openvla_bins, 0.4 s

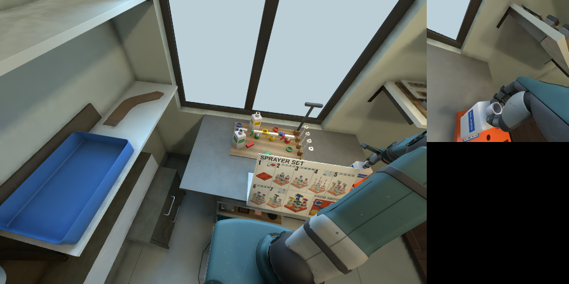R 716 104 736, -1 62 79, 84 -43 34, 17, tips 15 30 124, 25 62 126, 6 62 125. Base. Camera 855, 0 -61 -79

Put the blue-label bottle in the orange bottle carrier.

139 134 135 130 130 131 6 129 129 127 128 128 128 128 128 128 128 128 128
